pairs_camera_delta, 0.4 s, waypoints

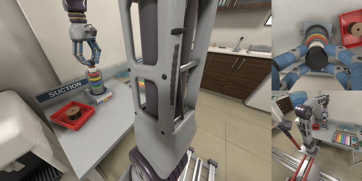R -221 -141 440, 0 82 58, -54 48 -69, 27, tips 18 -22 146, 18 20 146, -18 20 146, -18 -20 146. Base. Camera 358, 0 -82 -57

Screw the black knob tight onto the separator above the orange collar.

position x=+0 y=+0 z=+0 rotation rx=-0.1 ry=-28.1 rz=-19.5 grip=+4 thumb thumb_x=+0 thumb_y=-1 thumb_z=+1 index index_x=+0 index_y=+3 index_z=+1 middle middle_x=+0 middle_y=+4 middle_z=+1 ring ring_x=+0 ring_y=-3 ring_z=+0 | base forward=+0 left=+0 turn_left=+0.0
